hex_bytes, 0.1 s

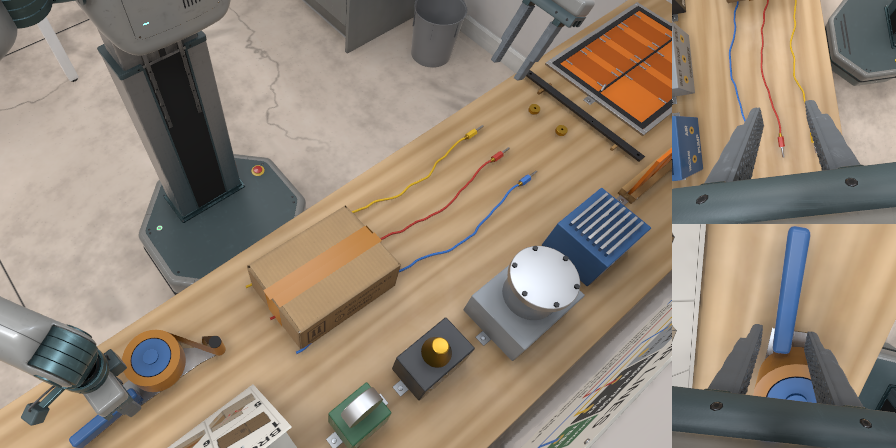R -370 1001 212, 0 100 0, -69 0 72, 50. L 356 742 796, -33 91 -26, -61 0 79, 50. Base. Camera 1053, 1 87 50, 100 -2 0

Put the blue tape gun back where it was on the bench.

80380270E8008008008878008008008008008009C5800800800
